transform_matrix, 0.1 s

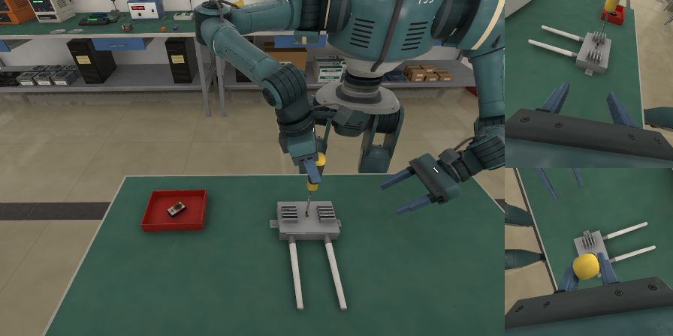R 498 -131 201, -5 39 -92, 99 14 1, 33. L 440 71 103, 26 -74 -62, -94 -33 0, 70. Base. Camera 921 -157 591, -70 -19 -69, -25 97 -1
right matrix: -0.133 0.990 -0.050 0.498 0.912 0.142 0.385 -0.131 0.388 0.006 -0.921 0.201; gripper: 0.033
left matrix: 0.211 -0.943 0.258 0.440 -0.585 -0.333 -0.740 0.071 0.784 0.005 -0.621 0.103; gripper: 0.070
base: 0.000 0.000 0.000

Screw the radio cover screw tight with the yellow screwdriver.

right matrix: -0.297 0.947 -0.119 0.499 0.872 0.320 0.370 -0.130 0.388 0.006 -0.921 0.206; gripper: 0.000
left matrix: 0.210 -0.943 0.258 0.440 -0.585 -0.333 -0.740 0.070 0.784 0.004 -0.621 0.103
